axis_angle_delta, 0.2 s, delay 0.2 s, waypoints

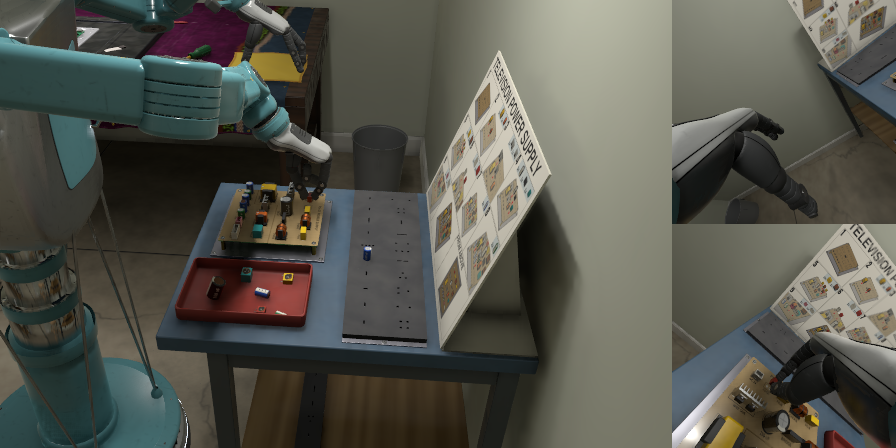R 525 -59 57, 0 0 -100, 99 -17 0, 0, tips 15 38 124, 16 56 125, 7 45 63. L 470 261 169, 0 0 -100, -100 0 0, 96, tips 15 12 123, 21 -106 124, 4 -106 125. Base. Camera 455 -1037 654, 10 82 -56, 99 -11 2

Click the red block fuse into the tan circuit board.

right position: 0.0 0.0 -0.3; rotation: -0.29 0.25 -0.92 1.1; thumb: 0.1 0.8 -0.2; index: 0.1 -0.7 -0.2; middle: 0.0 0.0 0.0
left position: 0.0 0.0 0.0
base: 0.0 0.0 0.0
